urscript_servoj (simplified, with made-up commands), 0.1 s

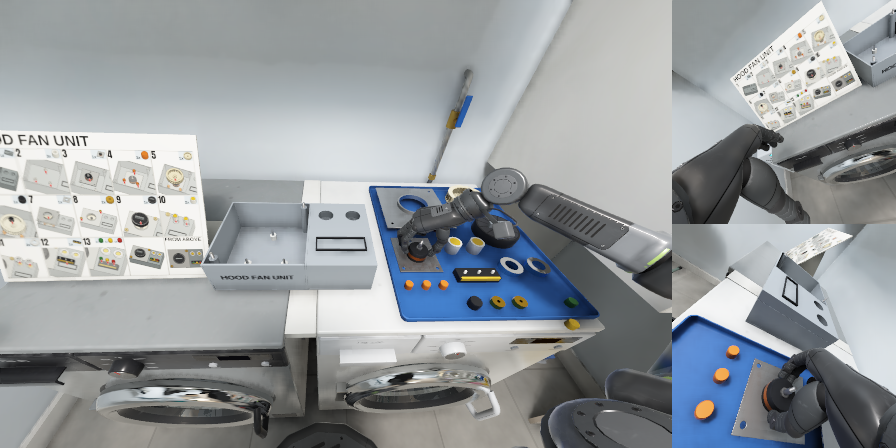R joints 46 87 -37 108 113 -63 -43, 414 -369 30, 1 0 -100, 54 84 1, 44, tips 15 17 124, 23 76 125, 6 76 125, -10 40 66, -21 39 59. L joints 123 100 -73 123 97 -92 20, 330 420 205, 0 0 -100, -100 9 0, 96, tips 15 12 123, 21 -106 124, 4 -106 125, -13 -107 122, -28 -104 102. Torso joints 202. Base. Head -20 35. Camera 141 -30 444, 69 -28 -67, -34 -94 5
right: servoj([0.8073, 1.5219, -0.6466, 1.8896, 1.9664, -1.0997, -0.7469])
right: rq_move(137)
right: set_thumb([0.015, 0.017, 0.124])
right: set_index([0.023, 0.076, 0.125])
right: set_middle([0.006, 0.076, 0.125])
right: set_ring([-0.010, 0.040, 0.066])
right: set_little([-0.021, 0.039, 0.059])
left: servoj([2.1474, 1.7461, -1.2807, 2.1551, 1.7004, -1.6039, 0.3456])
left: rq_move(0)
left: set_thumb([0.015, 0.012, 0.123])
left: set_index([0.021, -0.106, 0.124])
left: set_middle([0.004, -0.106, 0.125])
left: set_ring([-0.013, -0.107, 0.122])
left: set_little([-0.028, -0.104, 0.102])
set_torso([0.202])
set_base([0.000, 0.000, 0.0000])
set_head([-0.3503, 0.6103])

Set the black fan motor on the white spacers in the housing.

right: rq_move(170)
right: set_thumb([0.016, 0.029, 0.123])
right: set_index([0.023, 0.071, 0.124])
right: set_middle([0.006, 0.070, 0.123])
right: set_ring([-0.010, 0.041, 0.065])
right: set_little([-0.021, 0.039, 0.058])
set_base([0.000, 0.000, 0.0002])
